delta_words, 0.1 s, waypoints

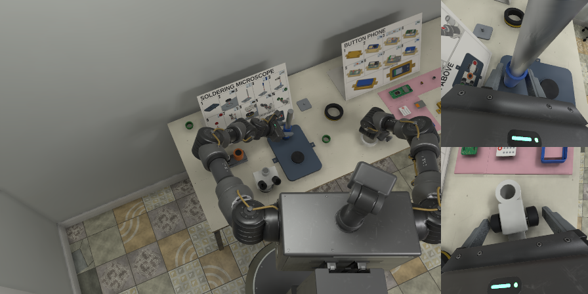R 644 1679 876, 47 79 40, 64 0 -77, 110. L 211 1615 856, 72 63 31, 39 0 -92, 47. Base. Camera 1704, -5 90 43, 100 6 0

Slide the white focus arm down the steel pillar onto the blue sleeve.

R right 1 tipaway 0 L up 1 tipaway 0 B500500500
